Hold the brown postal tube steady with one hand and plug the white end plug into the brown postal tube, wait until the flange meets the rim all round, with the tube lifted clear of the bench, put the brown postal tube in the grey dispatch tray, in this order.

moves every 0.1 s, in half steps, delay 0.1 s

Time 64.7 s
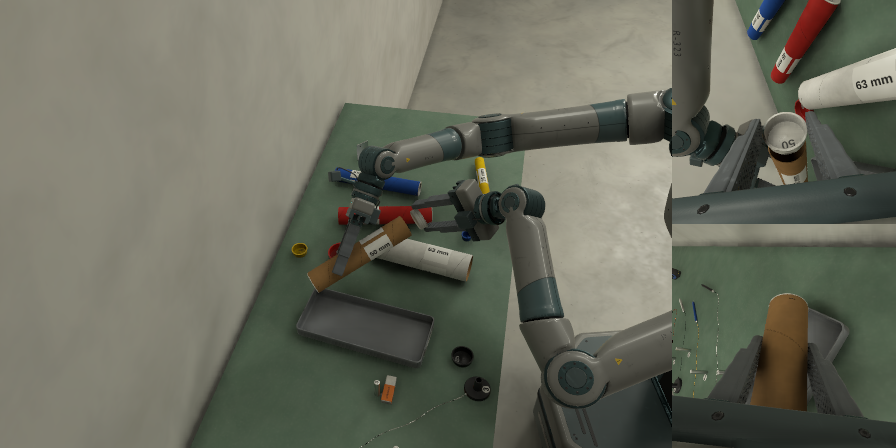C546 R477773474461564434491568572052e578745558 L527755499432556548543583465052e586753392

hold
R504496499
hold
L504498501
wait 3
L491500496500502500500
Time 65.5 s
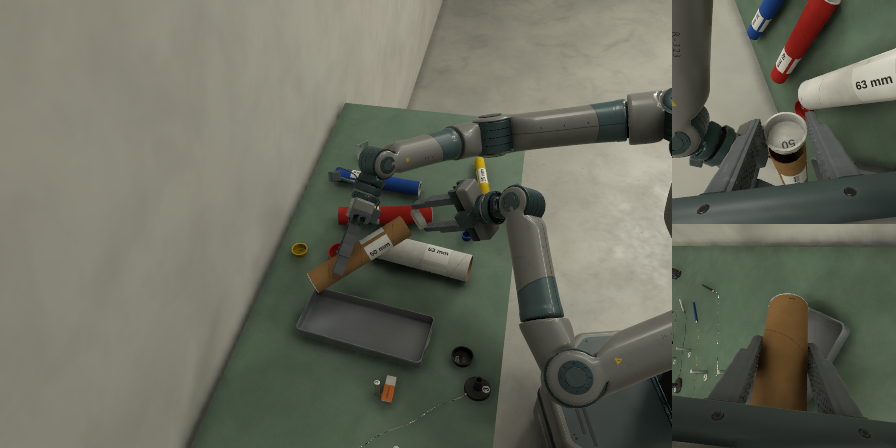C546 R477773474461564434491568572052e578745558 L527755500432556548543583465052e586753392

L480502492502502500500e505510495
L473504489
L475506489
L478506490
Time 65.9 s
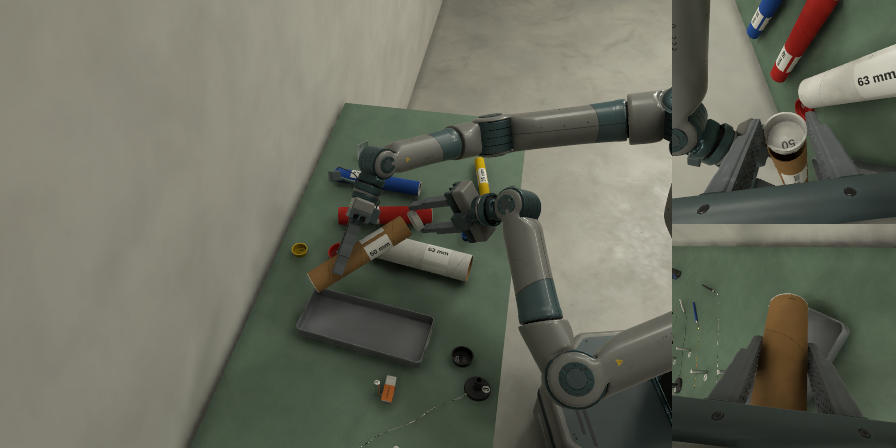C546 R477773474461564434491568572052e578745558 L524756499433556549543583465052e587754391

L482506492
L484504491
L486504491
L486502493
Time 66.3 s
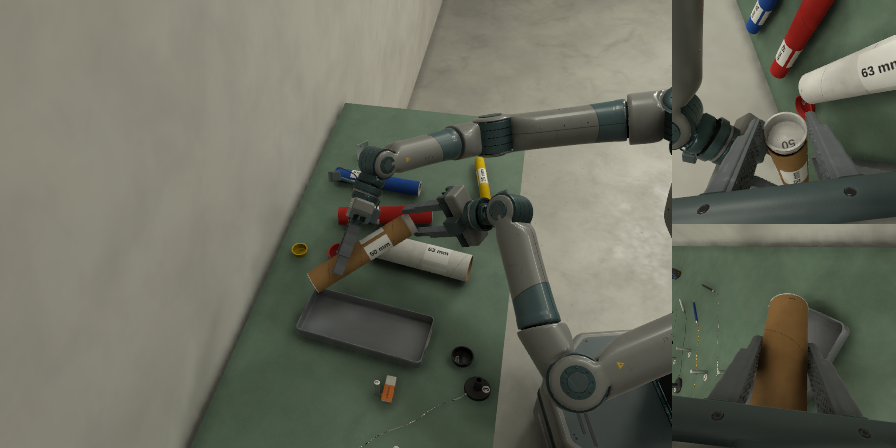C546 R477773474461564434491568572052e578745558 L521757497433556549543583465052e587754390

L488504492
hold
L495500495498500500514
L497498497498500500508
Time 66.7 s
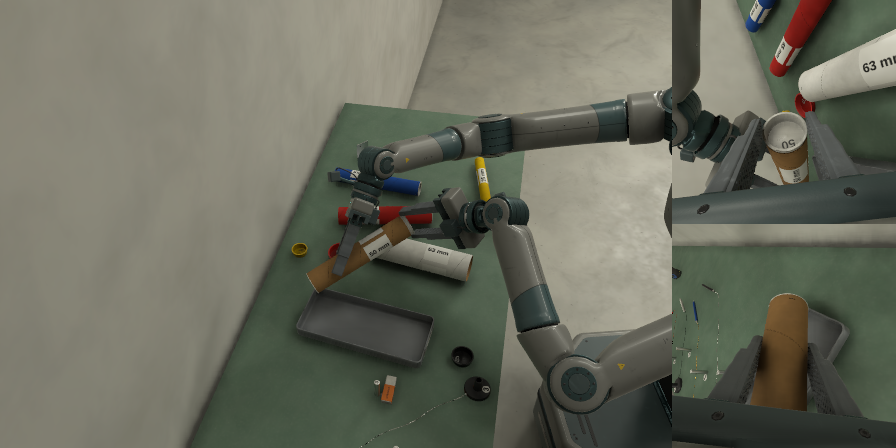C546 R477773474461564434491569572052e578745558 L519757497433556550543583465055e588754389

L502498500
hold
hold
hold
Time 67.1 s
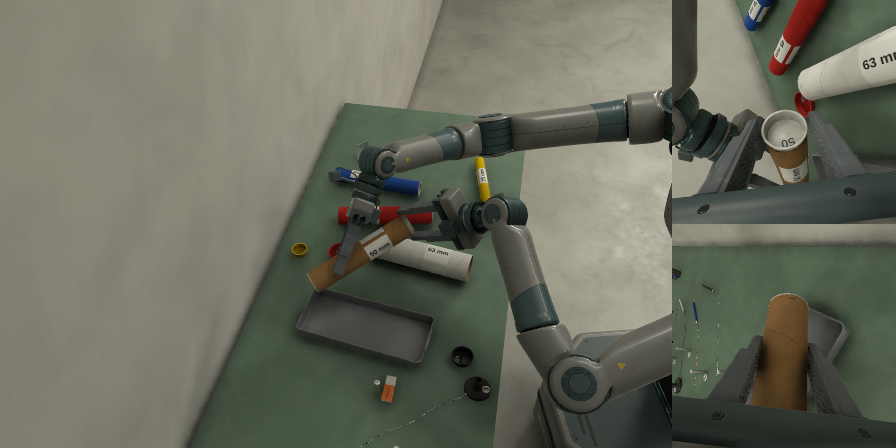C546 R477773474461564434491568572052e578745558 L519758496433556549543583464060e587754389

L518492506
L531486510
L531486512
hold
